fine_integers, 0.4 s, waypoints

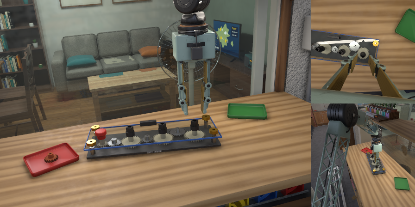R 608 485 130, 1 0 -100, -19 -98 0, 48. Base. Camera -226 816 495, 91 -22 -36, -26 -96 -7
60815,48492,13027,-31246,3012,-89,4772,0,0,0

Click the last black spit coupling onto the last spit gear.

57104,48553,18210,-31278,3015,12,4772,8,-13,0
